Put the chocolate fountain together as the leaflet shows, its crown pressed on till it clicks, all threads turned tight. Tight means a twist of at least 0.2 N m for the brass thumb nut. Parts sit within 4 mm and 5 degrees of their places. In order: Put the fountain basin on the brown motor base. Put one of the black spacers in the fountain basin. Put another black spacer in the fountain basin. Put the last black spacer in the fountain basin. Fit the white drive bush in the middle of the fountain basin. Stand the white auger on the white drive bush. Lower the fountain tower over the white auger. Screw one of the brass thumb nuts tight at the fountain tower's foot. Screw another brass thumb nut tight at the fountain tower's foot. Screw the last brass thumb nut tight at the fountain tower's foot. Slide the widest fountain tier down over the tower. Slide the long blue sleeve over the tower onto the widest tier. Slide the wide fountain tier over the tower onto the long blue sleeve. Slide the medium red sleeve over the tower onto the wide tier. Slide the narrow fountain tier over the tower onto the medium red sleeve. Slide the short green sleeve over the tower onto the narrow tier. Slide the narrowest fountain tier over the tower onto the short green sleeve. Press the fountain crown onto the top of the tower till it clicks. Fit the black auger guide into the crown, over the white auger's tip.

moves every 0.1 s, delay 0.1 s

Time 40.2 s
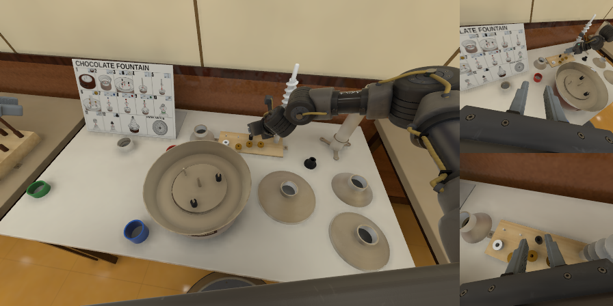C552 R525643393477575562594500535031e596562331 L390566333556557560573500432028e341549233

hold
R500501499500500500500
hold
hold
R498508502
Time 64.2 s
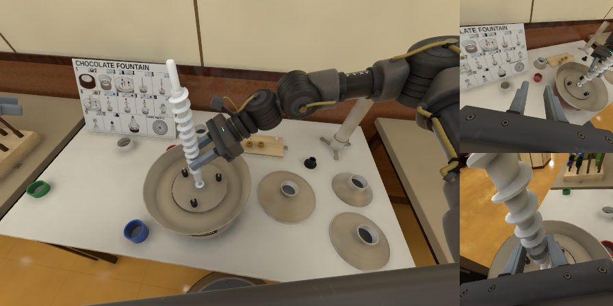C552 R475601322418548469465501594036e593548333 L390566333556557560573500432028e341549233

R500505500
R500505500
R500506500
R500506500
R500506500
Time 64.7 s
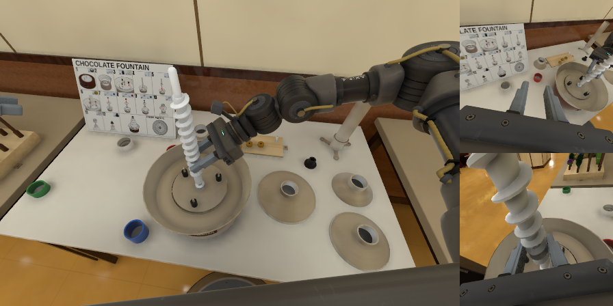C552 R475604322418548469465501594036e592551333 L390566333556557560573500432028e341549233

R500505500
R500506500
R500506500e499501501
R500506500
R500504500
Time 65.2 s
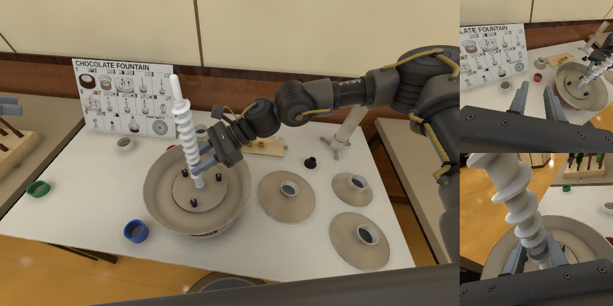C552 R475607322418548469465501594036e592552333 L390566333556557560573500432028e341549233

hold
hold
R500500500
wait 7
R500500500500500500518
R500501500
R501501500
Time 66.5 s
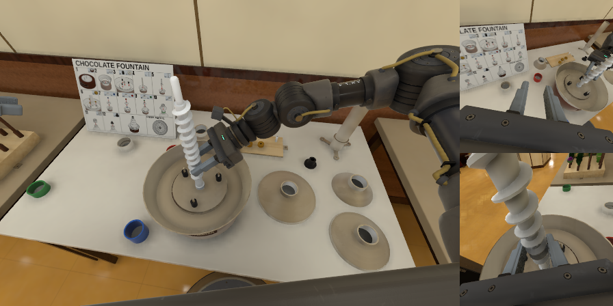C552 R475607322418548469465501594040e592552333 L390566333556557560573500432028e341549233

R501501500
hold
hold
hold
hold
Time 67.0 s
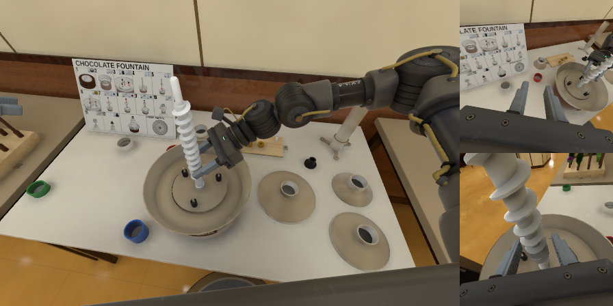C552 R475607322418548469465501594054e592552333 L390566333556557560573500432028e341549233

hold
R510494504500500500512
R521488508
R536481514500502500500
R547479518500504500500
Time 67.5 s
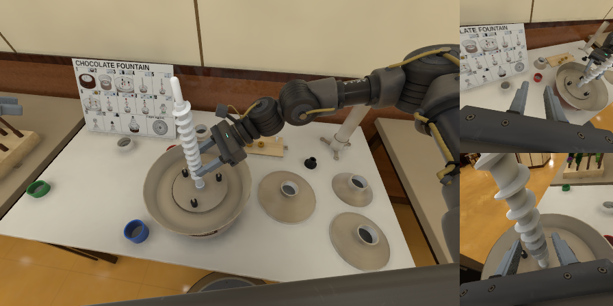C552 R479605323418548469465501594061e596551332 L390566333556557560573500432028e341549233

R556484523500511501500
R560493526499518502500e562498465
R562502527499523502500e563505459
R563506528499524502500e558507456
R564510527500524502500
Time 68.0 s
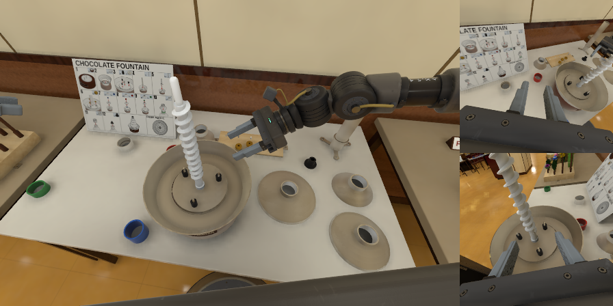C552 R504600334412546487486501599066e622548318 L390566333556557560573500432028e341549233

R564513527500524502500
R564516525500523501500
R564516524499523500500
R564518523499523500500
R564519521500523500500
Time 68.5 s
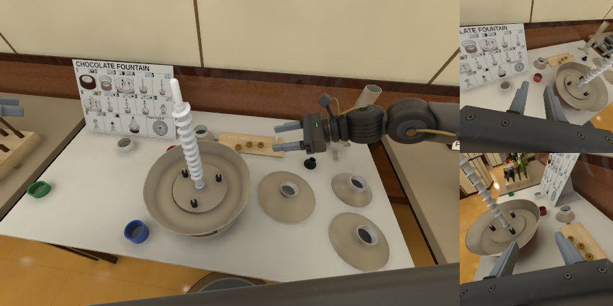C552 R536607347413544522526502597066e644554295 L390567333556557560573500432028e340549233

R566520520500524499500
R567519518499525498500
R569518517499527498500
R570517516498530497500
R570516514498532497500
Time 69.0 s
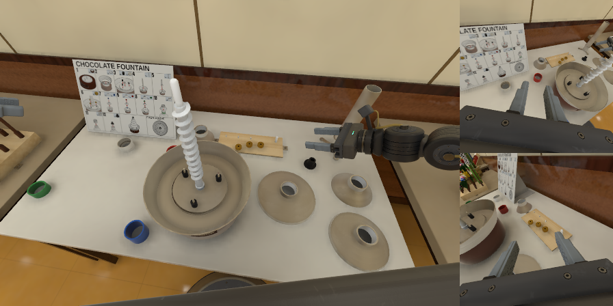C552 R568616357430546555562502578066e654558274 L390567333556557560573500432028e341549233

R571514513497533497500
R571512511498534498500
R568510511498534498500
R561513515497531498500
R550514520497526498500
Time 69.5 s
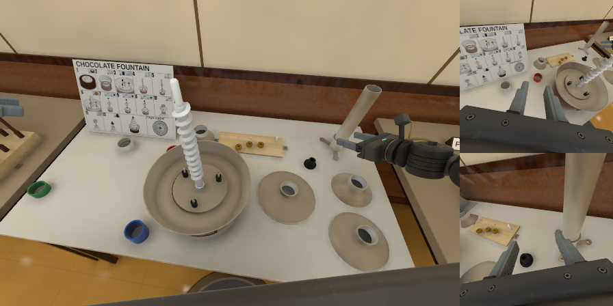C552 R602623363470551581594501534066e658558262 L390567333556557560573500432028e341549233

R529515523498516498500
R512513521500508499500e494503524
R501509514
hold
hold
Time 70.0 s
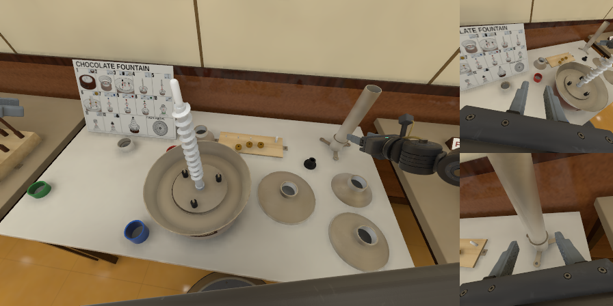C552 R616629372492553585600500509066e656559269 L390567333556557560573500432028e341549233

hold
hold
R498504508
R497509516
R496514524
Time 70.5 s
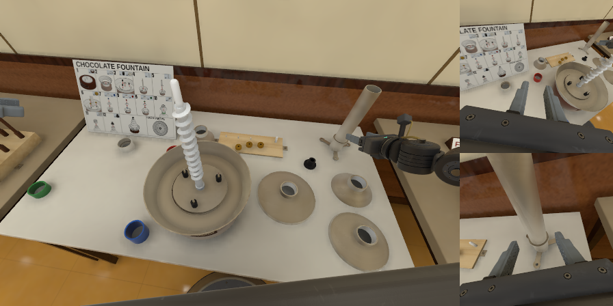C552 R616630373492553584600500509066e655559270 L390567333556557560573500432028e341549233

R496517526
R496516525e488505529
R497513522
R498510518
R498508513
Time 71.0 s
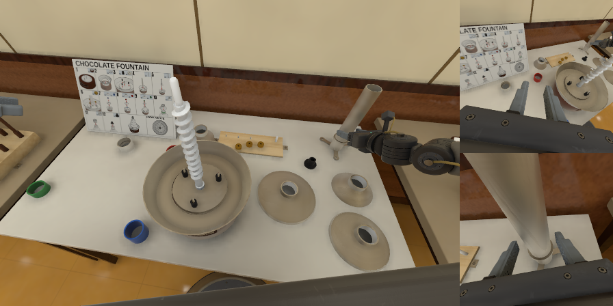C552 R614636384492553584600500510066e650561283 L390566333556557560573500432028e340549233

R499505507
hold
hold
hold
R500500500499500500460
R500500500499500500460
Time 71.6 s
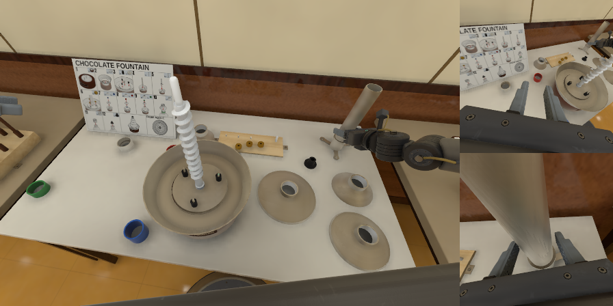C552 R614638388492553584600500510066e648562287 L390566333556557560573500432028e341549233

R500499500500500500460
R500500500500500500460
R500500500500500500490
R500500500501500500490
R500500500500500500490
hold
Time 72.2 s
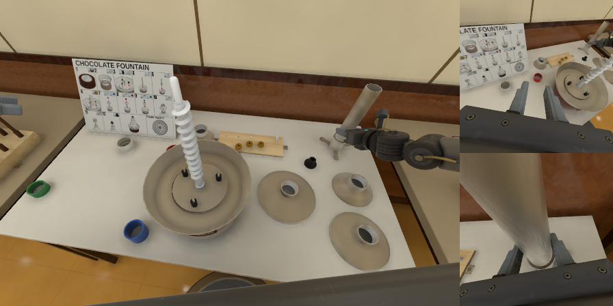C552 R614638388492553584600500509047e648562287 L390566333556557560573500432028e341549233

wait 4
R500488500
R499475499500499500500
R493457497501496500500
R484448492501493500500
R474445487501488500500
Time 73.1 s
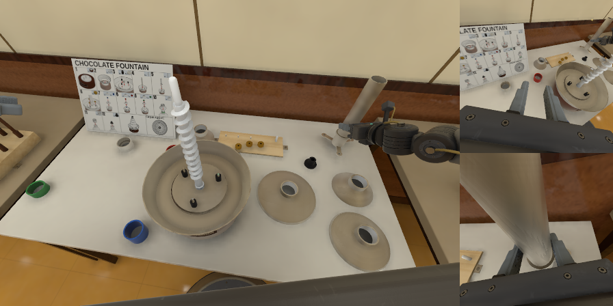C552 R612628387489554584599500513047e650559283 L390566333556557560573500432028e340549233

R466449483501484500500
R462453481500481500500
R460454481500480501500
R459454480500480501500
R458454479501480501500
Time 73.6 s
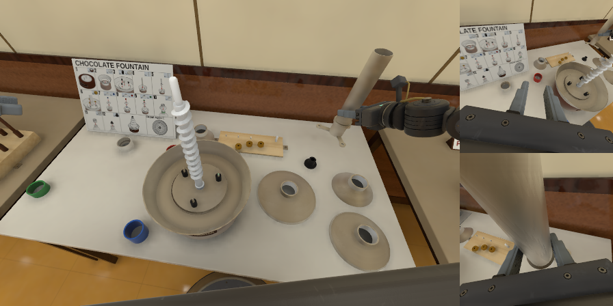C552 R596605379467554577592500539047e654553275 L390566333556557560573500432028e340549233

R458455479501480500500e499486499
R458456480501480500500
R457456480500479501500
R456456479500479501500
R456457479500480501500
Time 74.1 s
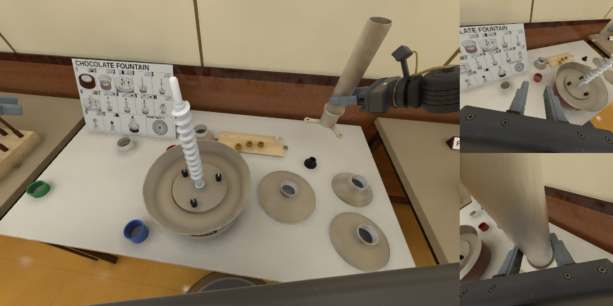C552 R576585369443554562574500567047e654547275 L390566333556557560573500432028e340549233

R455457478500480500500
R455458478500479500500
R456458478500479501500
R456459479500479501500e486477521
R456460479501480501500e483476522
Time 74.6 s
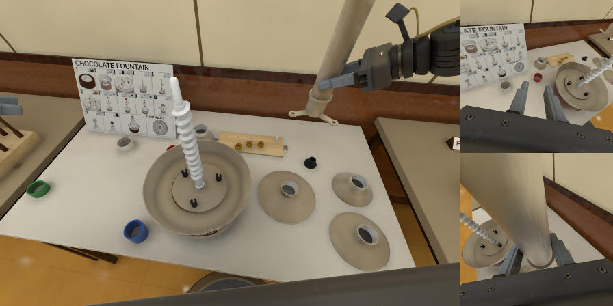C552 R553563357424554537544501590047e648536285 L390566333556557560573500432028e341549233

R455461478501479500500e480474524
R455462478500480501500e478475524
R454461478500479501500
R454463478500479501500
R455464478500479500500
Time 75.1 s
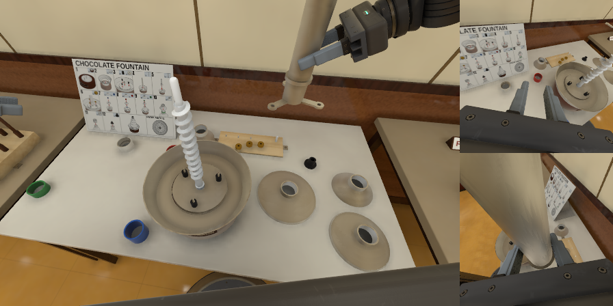C552 R533547348417554512515501599047e640526295 L390566333556557560573500432028e341549233

R455464478500480500500
R454464478501480501500
R454466478500479501500
R455468478500479501500
R454469479500479501500
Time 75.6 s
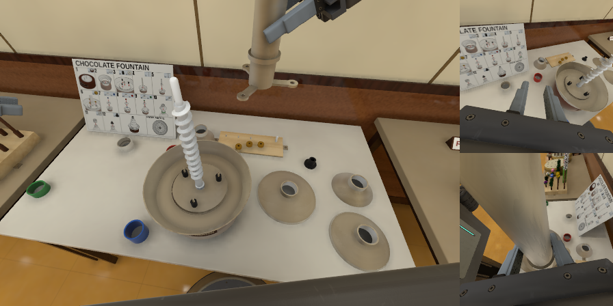C552 R509530336418554479476501597046e618513310 L390566333556557560573500432028e341549233

R453470479500480501500
R453471478500480500500
R452472478500479500500
R452475478500479501500
R456487481500481501500
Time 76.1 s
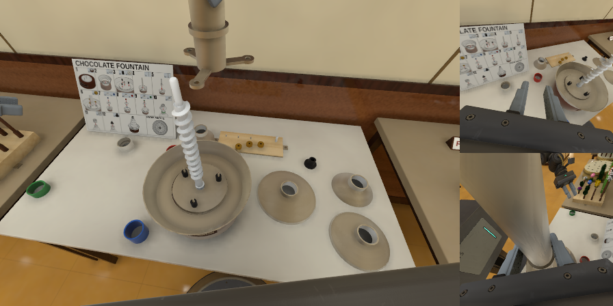C552 R488517327429554455447501585046e596504318 L390566333556557560573500432028e341549233

R462502483500484501500
R477522490500490500500
R492536496
R502536500
R504528501
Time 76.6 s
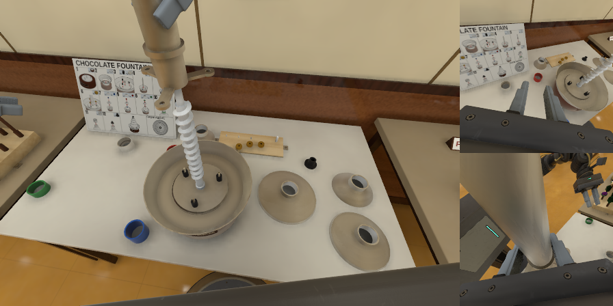C552 R475527321439554442432501573046e579506324 L390566333556557560573500432028e341549233

R502514500
hold
hold
hold
hold
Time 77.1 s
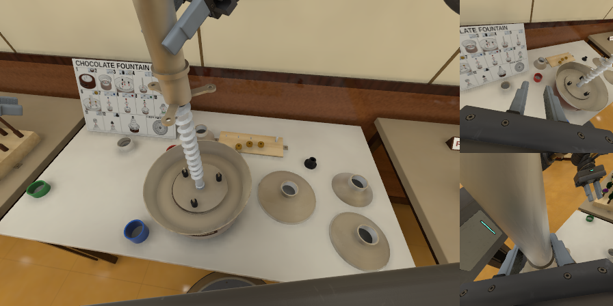C552 R475531322439554442432501573046e579508325 L390566333556557560573500432028e341549233

hold
hold
R501499499
hold
hold
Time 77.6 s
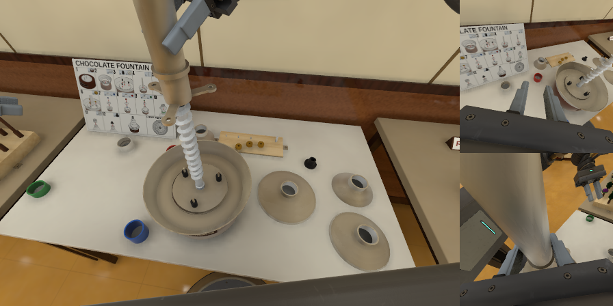C552 R476531321439554442432501573046e579508325 L390566333556557560573500432028e341549233

R501498500
hold
hold
R500500499500500501500
R501501498
R501502498
